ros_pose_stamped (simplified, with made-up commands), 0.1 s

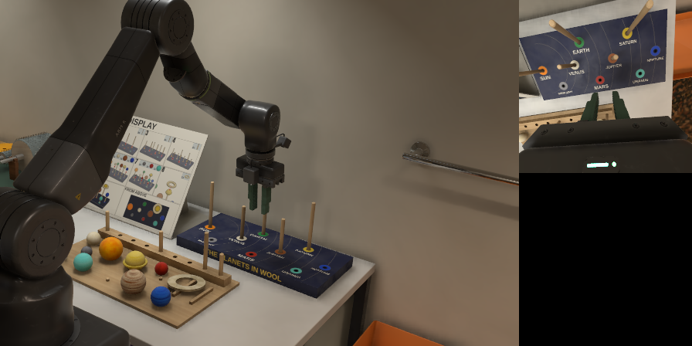R 692 -61 167, 9 -1 -100, -11 -99 0, 25. Base. Camera -483 -713 731, 82 46 -34, 51 -86 7
pose: {position: {x: 0.6918, y: -0.0607, z: 0.1667}, orientation: {x: 0.998, y: -0.054, z: 0.045, w: 0.003}}
gripper: {position: 0.0250}
base: {forward: 0.0000, left: 0.0000, turn_left: 0.000}

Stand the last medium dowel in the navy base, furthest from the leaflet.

pose: {position: {x: 0.6425, y: -0.0338, z: 0.1711}, orientation: {x: 0.998, y: -0.032, z: 0.045, w: 0.001}}
base: {forward: 0.0001, left: 0.0000, turn_left: 0.000}
